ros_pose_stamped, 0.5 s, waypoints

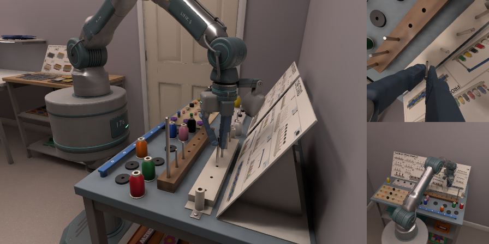R 645 -247 101, -1 0 -100, 91 42 -1, 6. Base. Camera 716 -834 395, -27 89 -37, 95 30 1
pose: {position: {x: 0.6448, y: -0.2474, z: 0.1010}, orientation: {x: -0.540, y: -0.841, z: 0.002, w: 0.005}}
gripper: {position: 0.0064}
base: {forward: 0.0000, left: 0.0000, turn_left: 0.000}

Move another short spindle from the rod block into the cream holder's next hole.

pose: {position: {x: 0.6453, y: -0.2470, z: 0.0940}, orientation: {x: -0.540, y: -0.842, z: -0.005, w: 0.004}}
gripper: {position: 0.0000}
base: {forward: 0.0000, left: -0.0001, turn_left: 0.000}
